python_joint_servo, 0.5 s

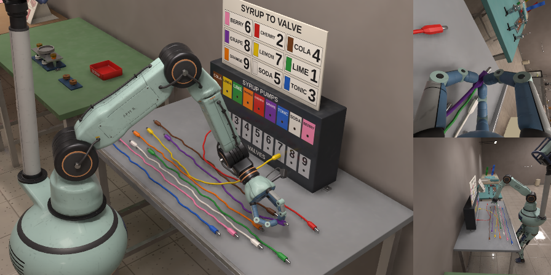R joints 20 43 110 83 -52 36, 427 -373 71, 2 -85 -52, -86 -28 42, 12, tips 0 -16 132, 10 6 130, -13 8 132. Torso joints 305. Base. Camera -477 -1204 1101, 52 68 -52, 79 -61 0
arm.servo_j([0.345, 0.759, 1.927, 1.456, -0.900, 0.632])
arm.gripper.move(0.012)
arm.move_thumb(0.000, -0.016, 0.132)
arm.move_index(0.010, 0.006, 0.130)
arm.move_middle(-0.013, 0.008, 0.132)
torso.move(0.305)
base.move(0.000, 0.000, 0.000)

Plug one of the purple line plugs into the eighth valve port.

arm.servo_j([0.326, 0.631, 2.091, 1.071, -0.759, 0.725])
arm.gripper.move(0.000)
arm.move_thumb(0.000, -0.009, 0.128)
arm.move_index(0.008, 0.005, 0.130)
arm.move_middle(-0.005, -0.001, 0.124)
